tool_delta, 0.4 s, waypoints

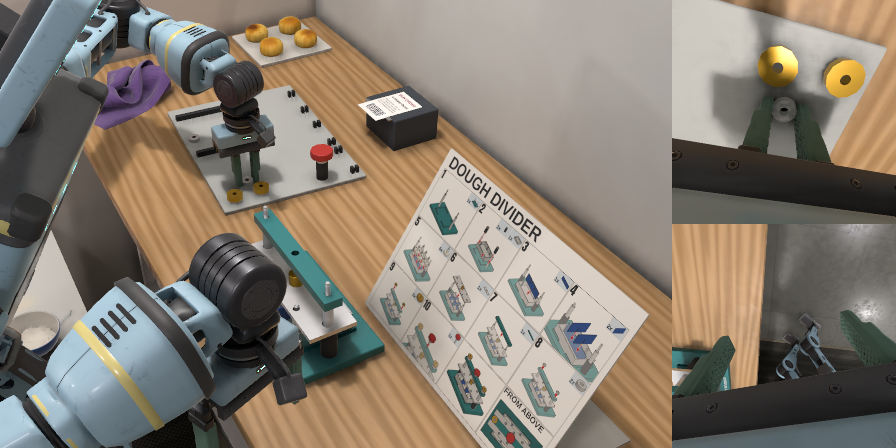R -97 731 593, 0 100 0, -65 0 -76, 110. L -186 947 1379, 0 100 0, -91 0 -41, 23. Base. Camera 1789, -1 61 79, 100 1 0

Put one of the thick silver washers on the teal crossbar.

R500500500 L500499469500500500477 B500500500
